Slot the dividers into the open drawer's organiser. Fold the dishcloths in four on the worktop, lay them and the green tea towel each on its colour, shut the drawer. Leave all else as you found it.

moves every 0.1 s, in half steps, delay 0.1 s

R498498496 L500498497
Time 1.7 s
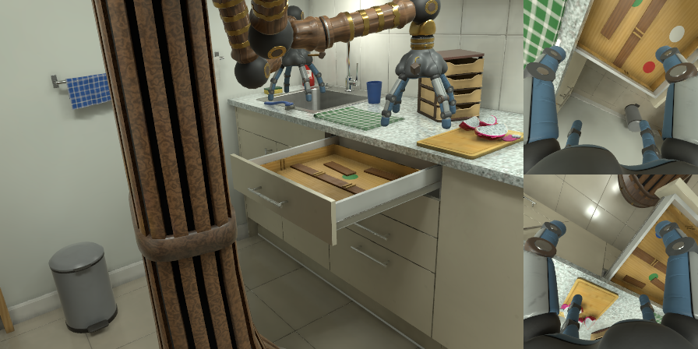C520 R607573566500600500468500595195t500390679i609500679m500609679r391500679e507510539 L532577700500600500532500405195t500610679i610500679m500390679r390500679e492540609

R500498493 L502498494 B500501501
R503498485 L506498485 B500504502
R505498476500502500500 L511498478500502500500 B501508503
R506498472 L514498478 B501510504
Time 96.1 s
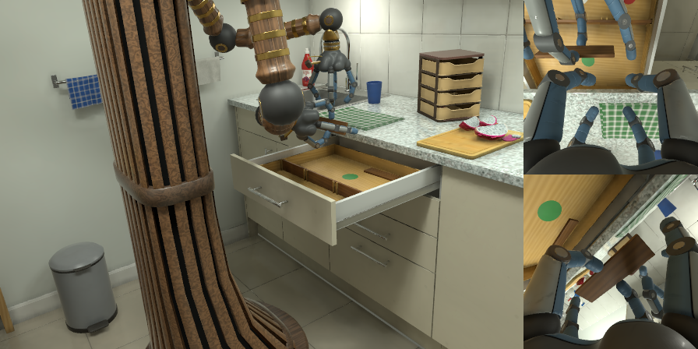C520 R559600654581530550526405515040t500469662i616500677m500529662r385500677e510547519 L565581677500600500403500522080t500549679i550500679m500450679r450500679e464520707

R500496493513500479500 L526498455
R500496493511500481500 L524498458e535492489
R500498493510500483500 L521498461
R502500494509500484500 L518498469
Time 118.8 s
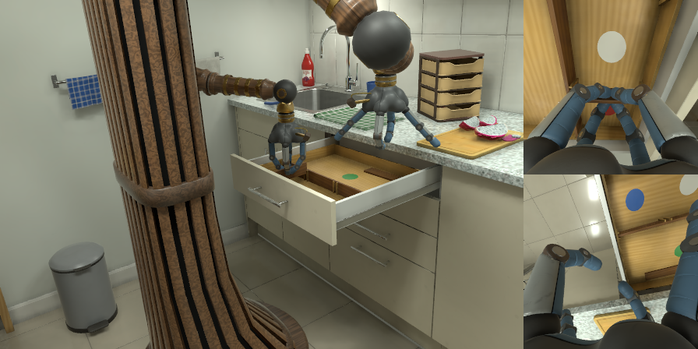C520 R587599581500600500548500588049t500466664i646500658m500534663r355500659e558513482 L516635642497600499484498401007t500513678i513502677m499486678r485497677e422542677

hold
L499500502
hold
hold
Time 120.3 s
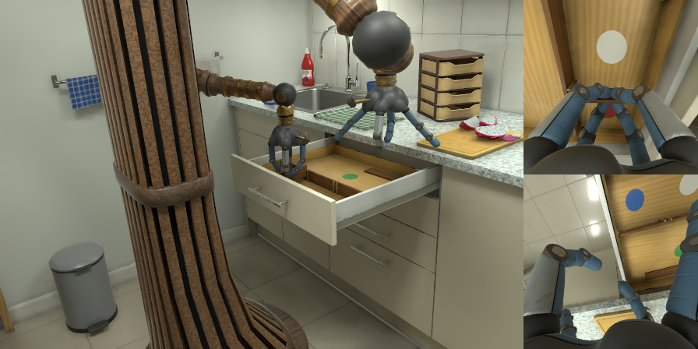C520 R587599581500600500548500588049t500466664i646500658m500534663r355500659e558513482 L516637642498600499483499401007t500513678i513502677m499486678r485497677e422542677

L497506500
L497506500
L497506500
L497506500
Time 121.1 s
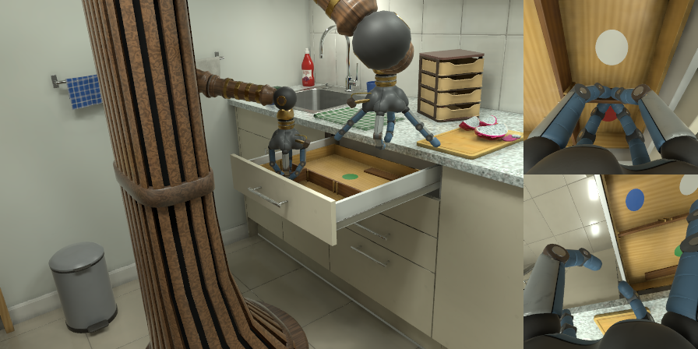C520 R587599581500600500548500588049t500466664i646500658m500534663r355500659e558513482 L516641642498600499483499401007t500513678i513502677m499486678r485497677e423542676

L497506500
L497506500
L497504500
L497506500
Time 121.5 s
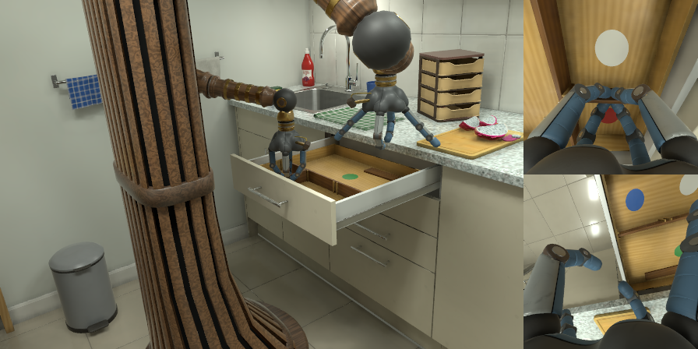C520 R587599581500600500548500588049t500466664i646500658m500534663r355500659e558513482 L516642642498600499483499401007t500513678i513502677m499486678r485497677e423542676

L497508500
L497498500
hold
hold
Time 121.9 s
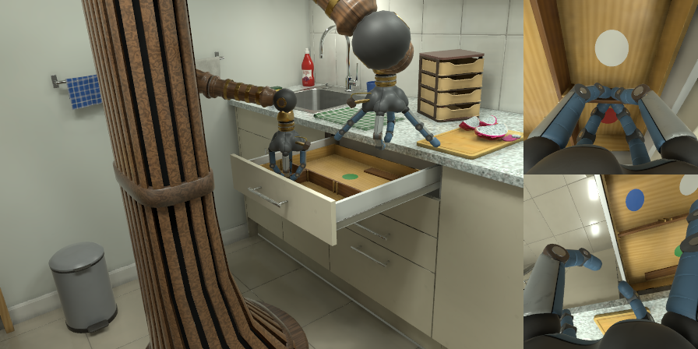C520 R587599581500600500548500588049t500466664i646500658m500534663r355500659e558513482 L516642642498600499483499401007t500513678i513502677m499486678r485497677e423542676

hold
hold
hold
Lt500487492i490496494m504514492r511506494
Lt500497498i498498499m502503498r503502499
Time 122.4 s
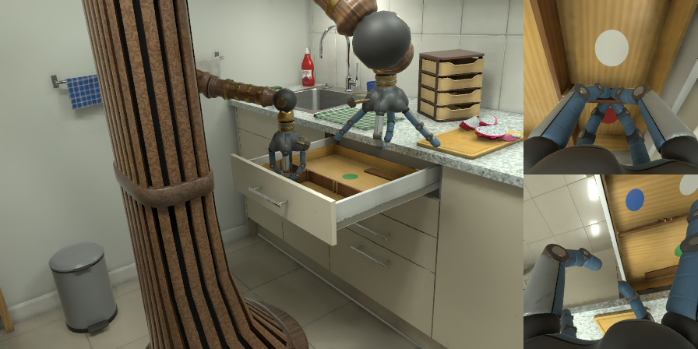C520 R587599581500600500548500588049t500466664i646500658m500534663r355500659e558513482 L516642642498600499483499401007t500513678i513502677m499486678r485497677e423542676

Lt500501500i501500500m500499500r499500500
Lt500502500i502500500m501499500r499501500
Lt500502500i502499500m501499500r498501500
Lt500502500i503499500m501498500r498501500
Lt500508500i508499501m502493500r492502500
Lt500513500i514498501m502487500r487503500
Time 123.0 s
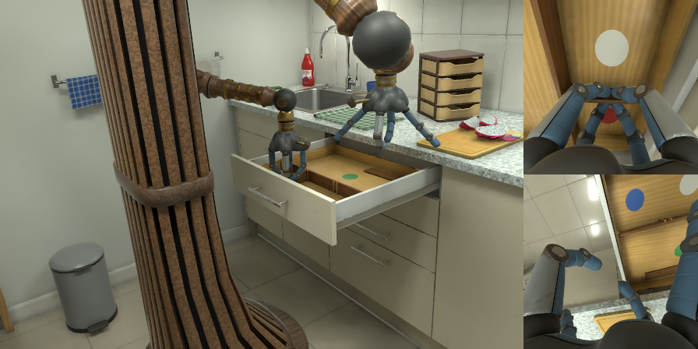C520 R587599581500600500548500588049t500466664i646500658m500534663r355500659e558513482 L516642642498600499483499401014t500516678i516502677m498483678r482496678e423542676

Lt500510500i510498501m501491500r490503500
Lt500505501r496502501
Li501500501m500499501
L497496500
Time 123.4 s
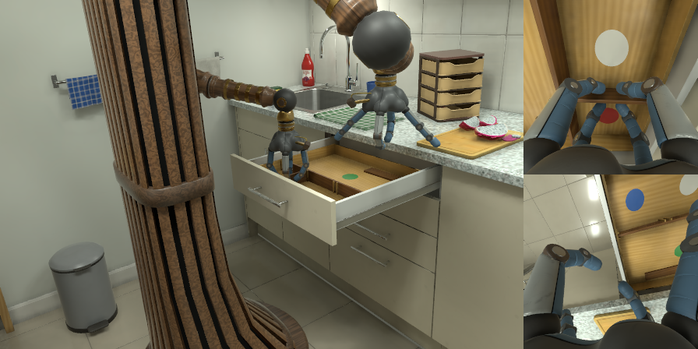C520 R587599581500600500548500588049t500466664i646500658m500534663r355500659e558513482 L516642642498600499483499401036t500528678i527500678m500473678r472500678e423542676

L497490500
L499480502
L499472502
L497464500
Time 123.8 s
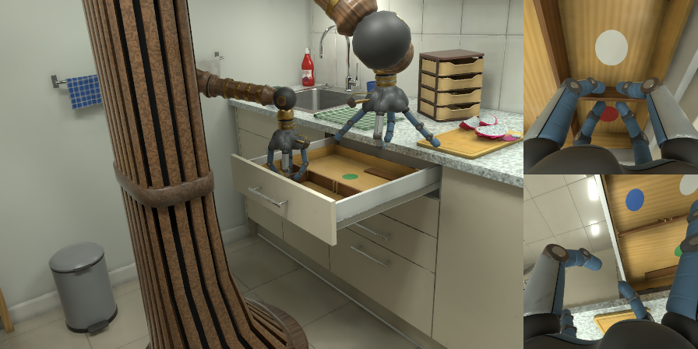C520 R587599581500600500548500588049t500466664i646500658m500534663r355500659e558513482 L516640642498600499483499401036t500528679i528500679m500472679r472500679e423542677

L497460500t500504500i504500500m500496500r496500500
L497454500t500509500i510500500m500491500r490500500
L498452503500504500500t500514500i515500500m500486500r485500500
L497450510498514499500t500516500i517500500m500483500r483500500
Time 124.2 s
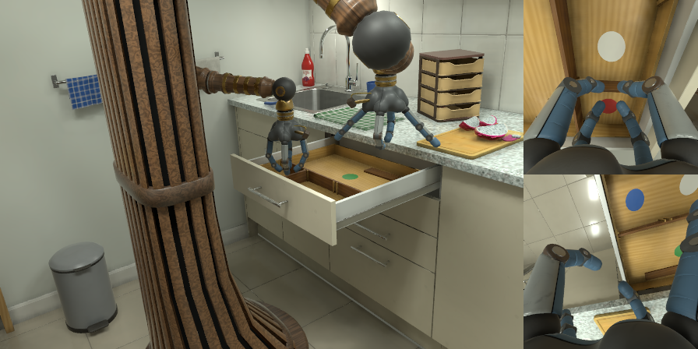C520 R587599581500600500548500588049t500466664i646500658m500534663r355500659e558513482 L516631642498600499483499401044t500532679i531500679m500469679r469500678e422541679

L495450521498524499500t500512500i514500500m500486500r486500500e495488524
R495498504e491510506 L493454537500526500500t500507500e494484532
R492498507e483520510 L492456548500526500500e492480541
R490498510e481524513 L489458559500528500500
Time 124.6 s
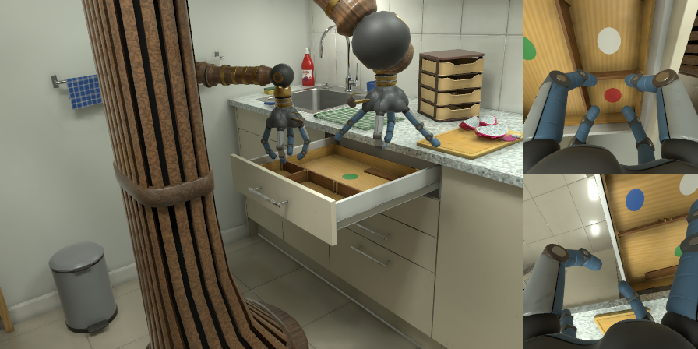C520 R587599581500600500548500588049t500466664i646500658m500534663r355500659e557514482 L516620647499600499469499405077t500549679i549500679m500452679r451500678e420538685

R485498514500498500500e480526517 L488462563501528498500
R481498519e471534523 L488464568501526498500
R481500523498498499500e464542528 L488468568500526500500
R477500528498496499500e461544536 L490472565500526500500
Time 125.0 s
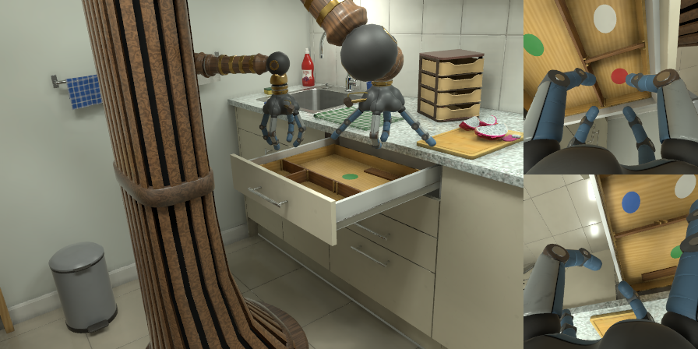C520 R584599584499600500547500588049t500466664i646500658m500534663r355500659e550522487 L514611662500600500447500415080t500550679i550500679m500450679r450500678e416529700

R472502534e460544540 L492474558500526500500
R470502538501496498500e461544543 L493476554500526500500
R469502539501496498500e460544548 L494478552500526500500
R469502542500496500500e458542554 L493476550500526500500
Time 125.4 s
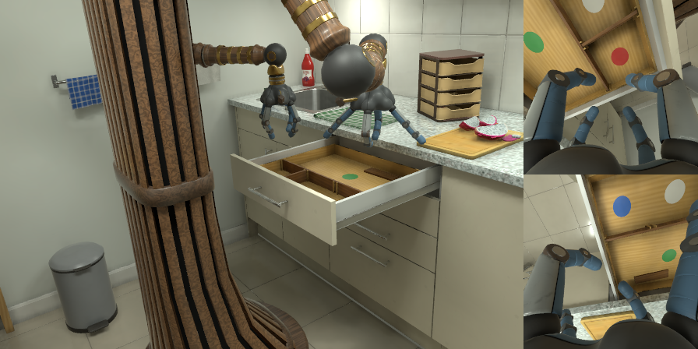C520 R579599591500600500544500590049t500466664i646500658m500534663r355500659e543529493 L512606674500600500433500426080t500550679i550500679m500450679r450500678e415523708

R468504544498496499500e457538555 L493476550500526500500
R469506542498496499500e457536555 L492478551500526500500
R469506542500496500500e454534556 L495480551500526500500
R469504542500496500500e451530556 L495480551500526500500
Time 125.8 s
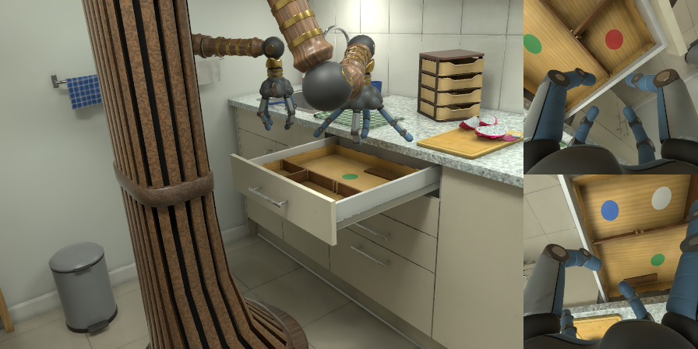C520 R573600601500600500541500591049t500466664i646500658m500534663r355500659e534538505 L511601685500600500419499441080t500550679i550500679m500450679r450500678e414515717

R472504542500496500500e449528559 L493480550500528500500
R472506544502496501500e439530569 L493480550500528500500
R473508547502494504500e428530581 L496482549500526500500
R475508551502494507500e421526594 L496482549500526500500
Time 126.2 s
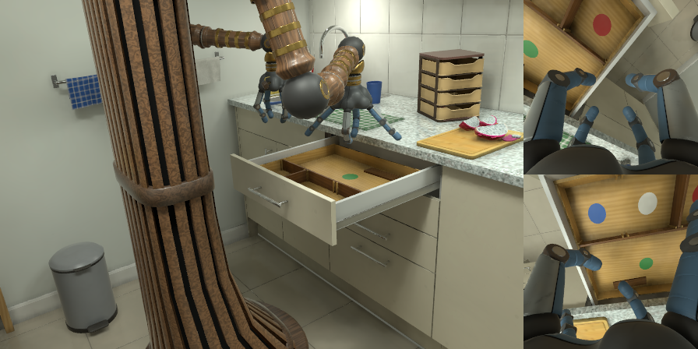C520 R566602612498600501538500593049t500466664i646500658m500534663r355500659e518546523 L510597698500600500408499462080t500550679i550500679m500450679r450500678e413503727

R474508555501494506500e418520601 L496482549500526500500
R476510557502496504500e420510605 L496484549500526500500
R477510558502496504500e432502604 L496486549500526500500
R484510563502494504500e442494606 L497486548501526498500
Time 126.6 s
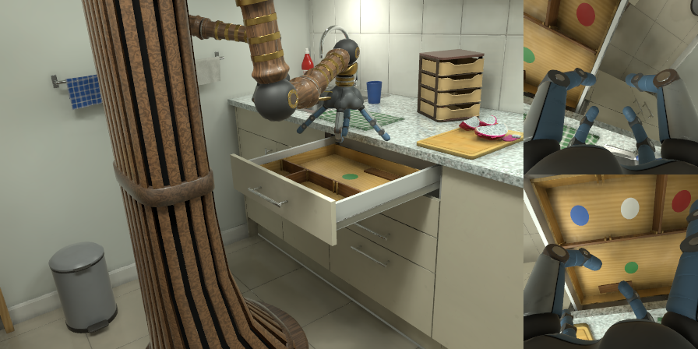C520 R562604623493600502534501594049t500466664i646500658m500534663r355500659e506549538 L510594708499600500402499479080t500550679i550500679m500450679r450500678e412496732

R478514563502494507500e449488599 L497486548500526500500
R486514557502496504500e463486587 L497488548500526500500
R487516555502494504500 L497490545500526500500
R491516550504494505500 L496492542500524500500
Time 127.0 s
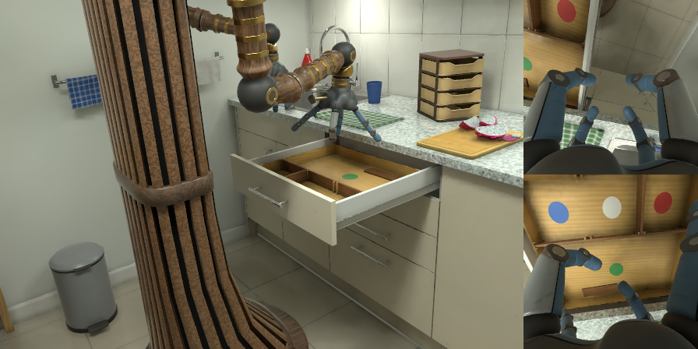C520 R558607637488599503531501595049t500466664i646500658m500534663r355500659e495547559 L510591719499600499400499499080t500550679i550500679m500450679r450500678e412488736

R494518545504494505500 L497494538500520500500
R497520538502494504500 L499496532501518498500
R499520532502496504500 L498496526501516498500
R503520522504496505500 L499496519500512500500
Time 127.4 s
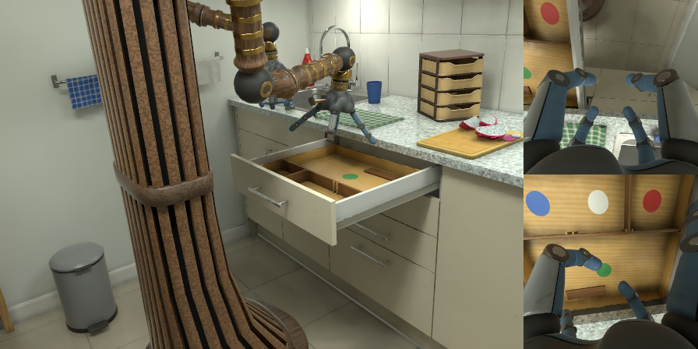C520 R557612649483598504525501597049t500466664i646500658m500534663r355500659e494542575 L509590729500600500401500517080t500550679i550500679m500450679r450500678e413482739

R507524518504496505500 L499496514500508500500
R510532510 L500496507
R511540505 L499498502502502501500
R510550503e511490523
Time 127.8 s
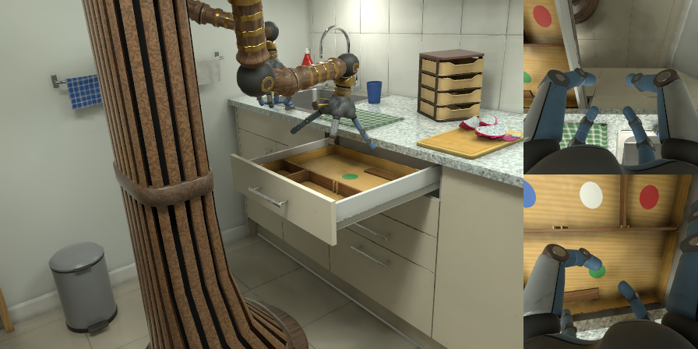C520 R559618653480598504523501597049t500466664i646500658m500534663r355500659e496540580 L509590733500600499403500522080t500550679i550500679m500450679r450500678e413481740

R511552505e513488527 L498498499
R512548507e517488527
R515544506
R516538509501500498500
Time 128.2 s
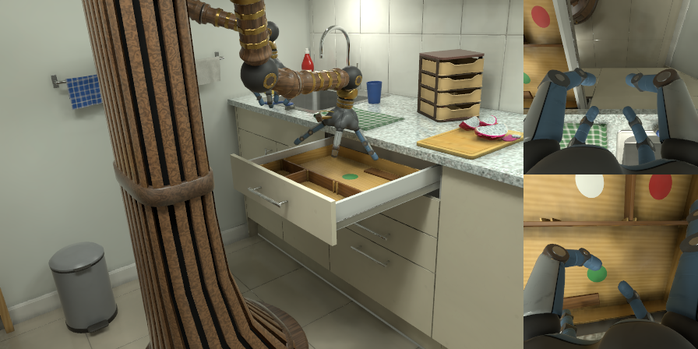C520 R561629654479598504523501597049t500466664i646500658m500534663r355500659e498538584 L509590733499600500403499523080t500550679i550500679m500450679r450500678e413481740

R515534506
R514528505
R511522505
R509516504
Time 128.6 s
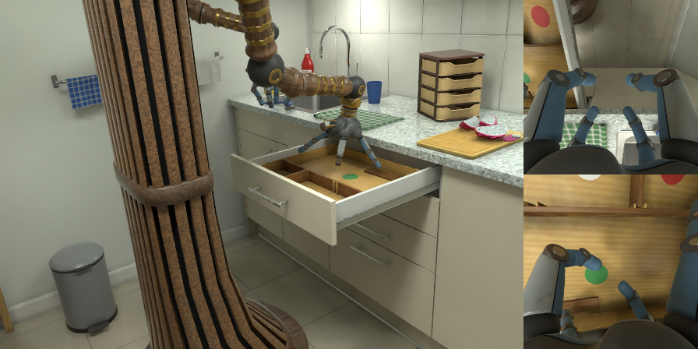C520 R565638657479598504523501597049t500466664i646500658m500534663r355500659e504535589 L509590733499600500403499523080t500550679i550500679m500450679r450500678e413481740

R508510503
R506506502
R503504500
hold
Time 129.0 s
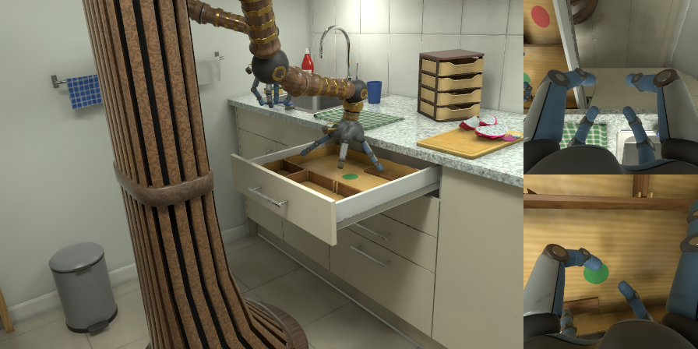C520 R567640658480598504523500597049t500466664i646500658m500534663r355500659e506534591 L509590733499600500403499523080t500550679i550500679m500450679r450500678e413481740

hold
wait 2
L501498496
R499498494 L502498494
R500498493
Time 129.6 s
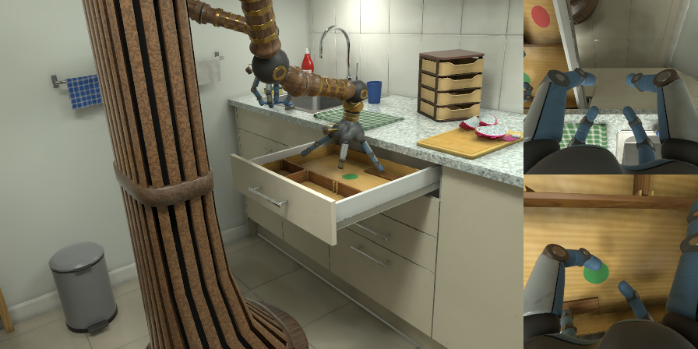C520 R567640658480598505523500597049t500466664i646500658m500534663r355500659e506534591 L509590733499600500403499523080t500550679i550500679m500450679r450500678e413481740

L499496494
hold
hold
R498502499
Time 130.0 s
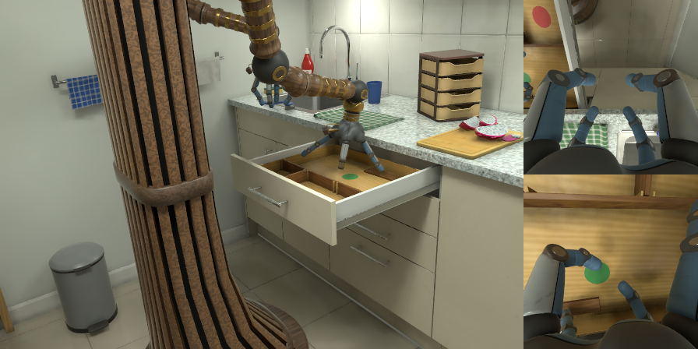C520 R567640657480598505523500597049t500466664i646500658m500534663r355500659e506534591 L509590732499600500403499523080t500550679i550500679m500450679r450500678e413481740

R498504499
R500506497
R500508497 L500498497
R500508497
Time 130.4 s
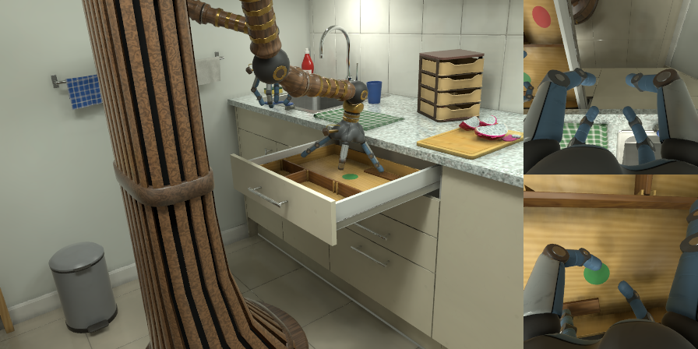C520 R567641658480598504523500597049t500466664i646500658m500534663r355500659e507534591 L509590732499600500403499523080t500550679i550500679m500450679r450500678e413481740

R501504498502498501500 L500498497
hold
R498500499500500500500
Rr502500501
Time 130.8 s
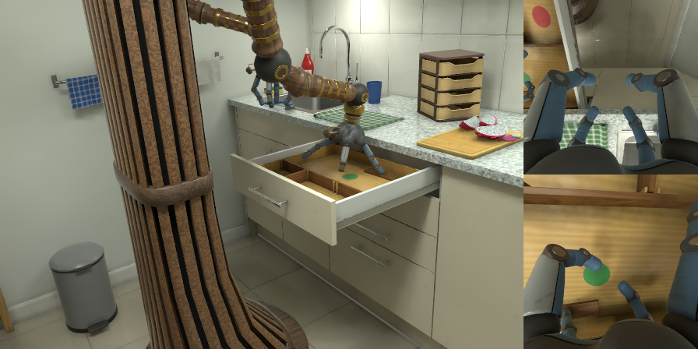C520 R567643658479598505522500598049t500466664i646500658m500534663r355500658e508534592 L509590732499600500403499523080t500550679i550500679m500450679r450500678e413481740

R498498496
Rr502500502
Rr501501501
hold
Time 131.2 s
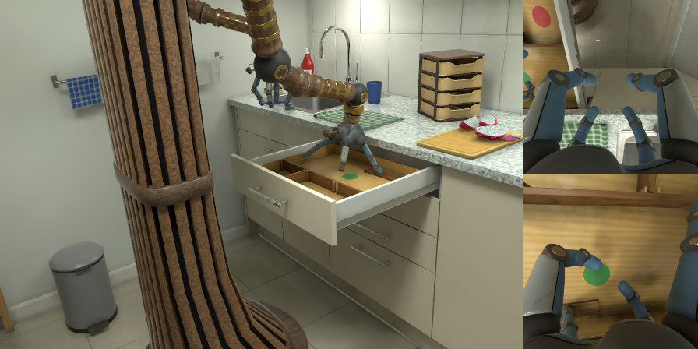C520 R567643658480598504522500597049t500466664i646500658m500534663r359500662e508534591 L509590732499600500403499523080t500550679i550500679m500450679r450500678e413481740

Rr500500499
R498500499r498500498
R498502499r495500495
Rr495500495
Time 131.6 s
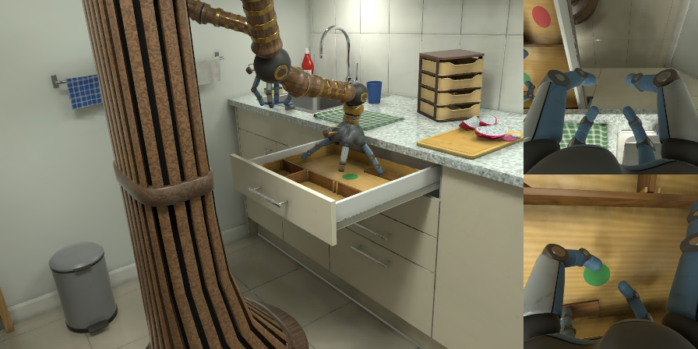C520 R567643658480598504522500597049t500466664i646500658m500534663r357500660e508534591 L509590732499600500403499523080t500550679i550500679m500450679r450500678e413481740

R500500497r496500495
R500500497r498500497
R500500497r501500501
Rr501500502
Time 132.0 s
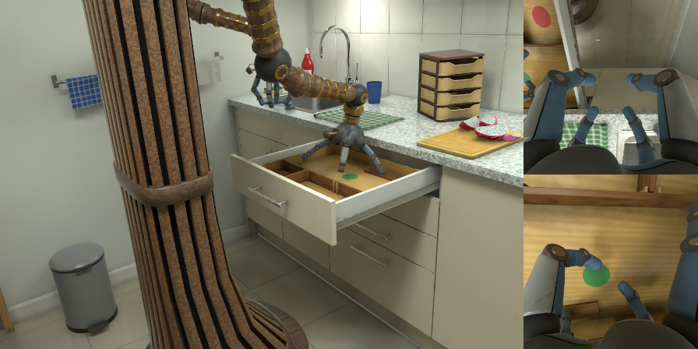C520 R567644658480598504522500597049t500466664i646500658m500534663r354500657e508534592 L509590732499600500403499523080t500550679i550500679m500450679r450500678e413481740

R498502496r502500502
Rr501500502
hold
R500502497
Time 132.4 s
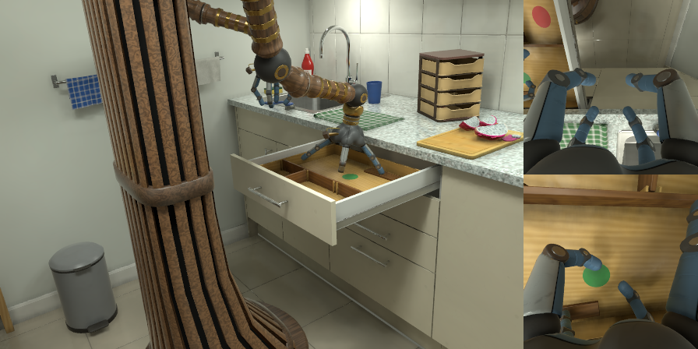C520 R567644658480598504522500597049t500466664i646500658m500534663r353500657e508534592 L509590732499600500403499523080t500550679i550500679m500450679r450500678e413481740

hold
hold
hold
R498500496
R496500495
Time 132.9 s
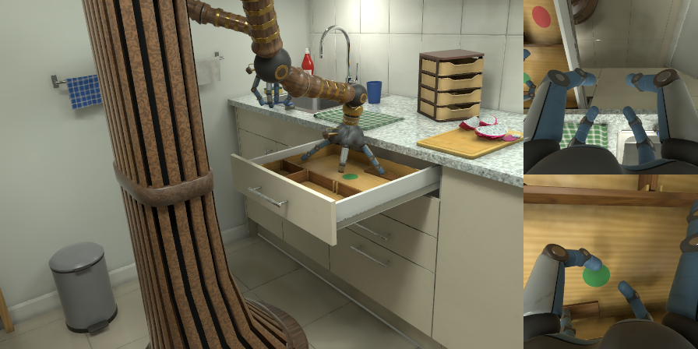C520 R567644658481598504523500597049t500466664i646500658m500534663r353500657e508534592 L509590732499600500403499523080t500550679i550500679m500450679r450500678e413481740

R494498491502500504500
R493498490501500506500
R488498489501500506500
R485496487502500507500
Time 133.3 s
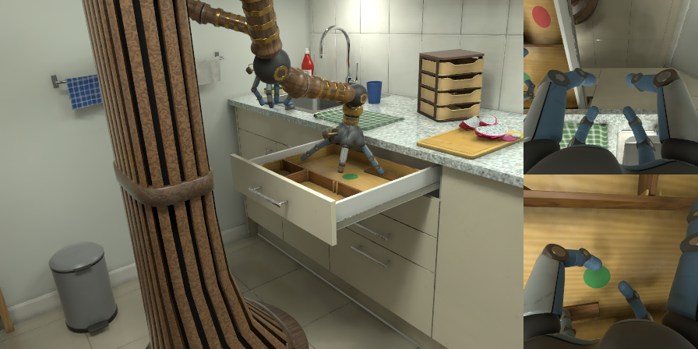C520 R566644657480598505522500597049t500466664i646500658m500534663r352501656e507534591 L509590732499600500403499523080t500550679i550500679m500450679r450500678e413481740

R483496485502502507500r502499502
R483494485502502507500
R481494486501500508500r502498502
R482494484501500508500r503499502
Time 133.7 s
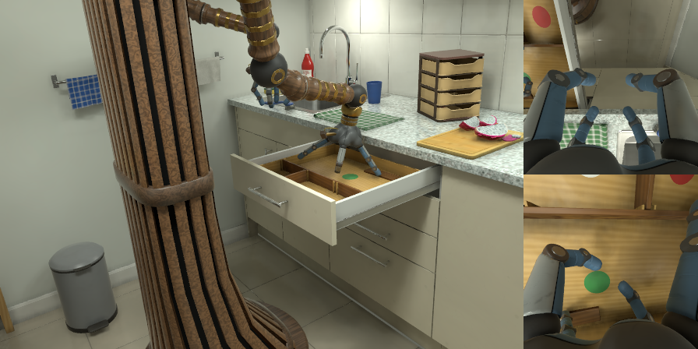C520 R563643654477597506523499597049t500466664i646500658m500534663r353500657e505536588 L509590732499600500403499523080t500550679i550500679m500450679r450500678e413481740

R483492485502502507500r501500500
R483492485502500507500
R483492485502500507500r498501499
R483490485500500507500
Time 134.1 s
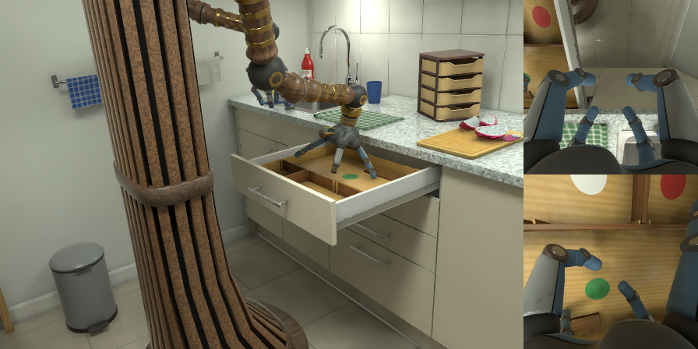C520 R559641652472596507523499597049t500466664i646500658m500534663r355499658e503538584 L509590732499600500403499523080t500550679i550500679m500450679r450500678e413481740

R483490485500500507500
R485492487502500507500
R483492485502500507500
R482492484501500506500
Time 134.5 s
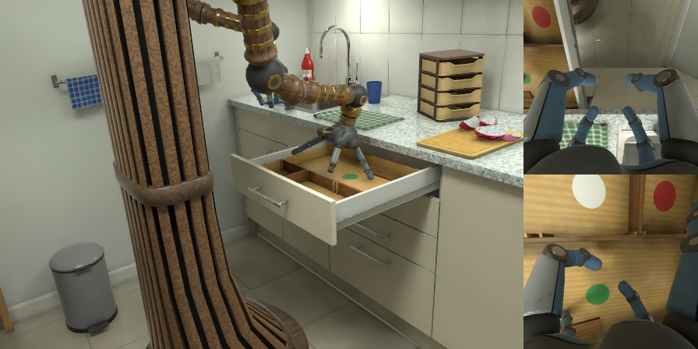C520 R556640650467594508523499597049t500466664i646500658m500534663r354500657e502539582 L509590732499600500403499523080t500550679i550500679m500450679r450500678e413481740

R483492485501500506500
R485492487501500506500
R483494485501500506500e494500498
R483494485501500506500
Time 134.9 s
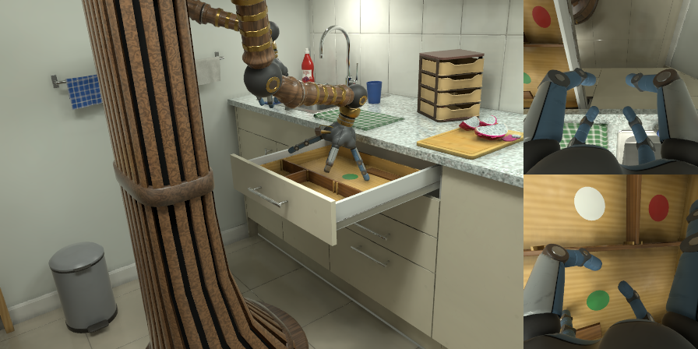C520 R552638647464593509523500597049t500466664i646500658m500534663r354500658e500541578 L509590732499600500403499523080t500550679i550500679m500450679r450500678e413481740

R483494485501500506500
R482494484502500504500
R482494484502500504500
R482494484502500504500
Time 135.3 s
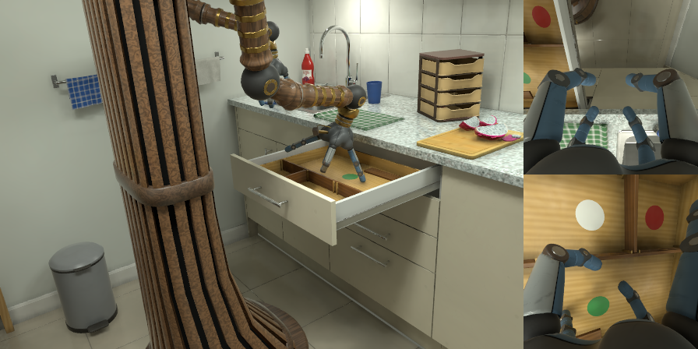C520 R548637644461591510523500597049t500466664i646500658m500534663r354500658e498543573 L509590732499600500403499523080t500550679i550500679m500450679r450500678e413481740

R484494488502500504500
R487496488
R488498489500500503500
R492498491
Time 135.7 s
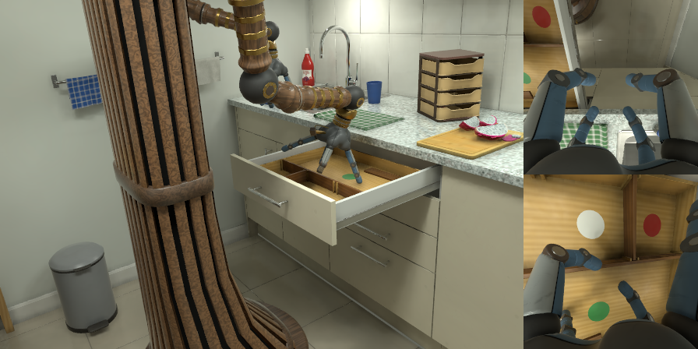C520 R545636642459591510523499597049t500466664i646500658m500534663r354500658e497544569 L509590732499600500403499523080t500550679i550500679m500450679r450500678e413481740

R493498492
hold
hold
hold
R500496497499498502500
